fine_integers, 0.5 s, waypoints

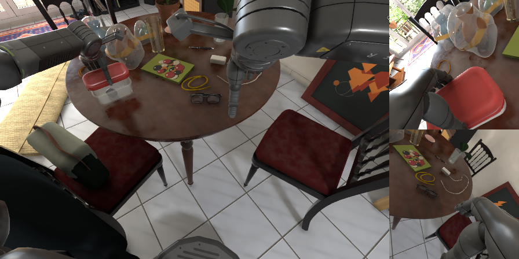R 432 6 1046, 0 0 -100, 100 0 0, 96, tips 15 -12 123, 21 106 124, 4 106 125, -13 107 122, -28 104 102. L 643 504 861, 2 0 -100, -71 -71 -1, 95, tips 15 11 123, 21 -100 125, 4 -100 125, -12 -99 121, -28 -95 107. Camera 110 19 1326, 58 14 -80, 22 -98 -2
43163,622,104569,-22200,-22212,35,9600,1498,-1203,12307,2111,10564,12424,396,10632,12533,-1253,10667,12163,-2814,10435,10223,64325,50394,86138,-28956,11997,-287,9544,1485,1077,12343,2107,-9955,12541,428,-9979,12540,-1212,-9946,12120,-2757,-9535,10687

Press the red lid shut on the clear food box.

43142,643,104574,-22202,-22213,14,9600,1492,-1200,12307,2112,10562,12425,393,10631,12533,-1256,10666,12164,-2816,10434,10224,63914,50216,83471,-28675,12040,-974,8036,1390,-548,12633,2090,-9088,12676,426,-9506,12612,-1169,-9615,12156,-2764,-9470,10706
